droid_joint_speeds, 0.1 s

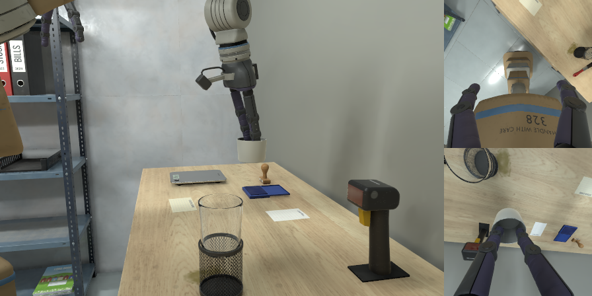R joints 121 -12 110 106 68 10 120, 417 -443 283, 26 -3 -96, 52 84 12, 21, tips 0 -34 157, 0 3 155. L joints 159 -16 -114 74 -65 75 -88, 284 -9 491, 0 0 -100, 0 -100 0, 126, tips 0 75 146, 0 -74 147. Torso joints 674. Camera -177 -787 375, 81 56 -18, 57 -82 -1

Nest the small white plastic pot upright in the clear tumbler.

[0.11, 0.09, -0.20, 0.85, 0.00, -0.05, -0.87, 0.74, 0.000, 0.000, 0.000, 0.000, 0.000, 0.000, 0.01, -0.01, -0.02, -0.02, 0.01, 0.02, -0.01, 0.00, 0.000, 0.000, 0.000, 0.000, 0.000, 0.000, -0.003]
